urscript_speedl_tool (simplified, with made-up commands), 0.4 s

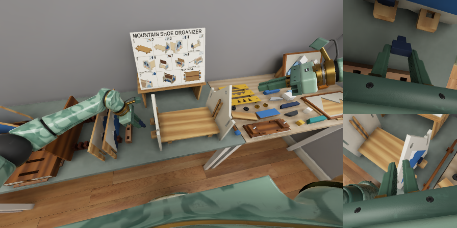R 338 267 343, -63 65 42, 56 0 83, 12. L -179 518 349, 35 94 6, 19 0 -98, 32. Base. Camera 628, 0 78 62, 100 0 0

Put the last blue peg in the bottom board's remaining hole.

right: speedl(in_tool([0.000, 0.000, 0.000, 0.00, 0.00, 0.00]), a=5)
right: rq_move(228)
left: speedl(in_tool([0.062, 0.089, 0.041, 0.01, 0.65, 0.00]), a=5)
left: rq_move(183)
set_base([0.000, 0.000, 0.000])
